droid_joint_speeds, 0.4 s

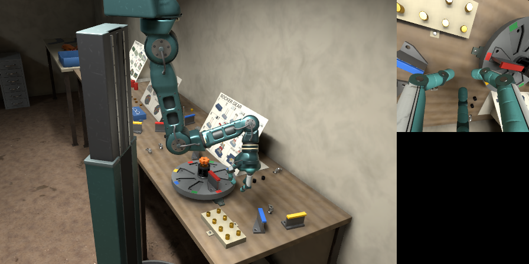R joints -16 4 107 -29 -108 -110, 371 63 132, -16 17 -97, -39 89 22, 37, tips 0 -27 152, 23 13 153, -23 13 153. Torso joints 816. Base. Camera 414 -1087 878, -17 89 -42, 98 20 3

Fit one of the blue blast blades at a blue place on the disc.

[0.69, 0.50, -0.82, 0.24, -0.06, 0.56, 0.75, 0.000, 0.000, 0.000, 0.000, 0.000, 0.000, 0.000, 0.000, 0.000, 0.000, 0.000, 0.000, 0.000]
